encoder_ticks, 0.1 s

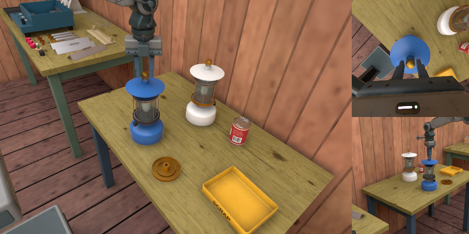R joints -6 33 -9 80 5 67 122, 635 0 281, 0 -1 -100, 82 -57 0, 32. Torso joints 403. Base. Camera 257 -586 661, 52 58 -63, 77 -64 5
1977,2424,1943,2957,2104,2816,3431,32,403,0,0,2048

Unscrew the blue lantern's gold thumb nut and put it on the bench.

1924,2429,1862,2960,2149,2816,3743,32,403,0,0,2048
